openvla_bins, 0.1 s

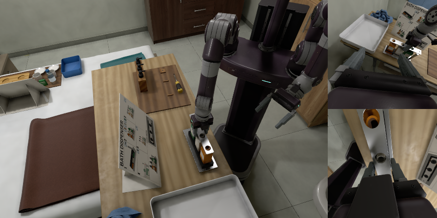R 181 115 1089, 5 66 75, -97 22 -13, 47. L 429 34 903, -68 71 17, -52 -63 58, 94. Base. Camera 1062, -7 -64 -76

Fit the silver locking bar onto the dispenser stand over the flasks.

128 128 128 128 128 128 142 128 128 128 128 128 128 255 128 128 128
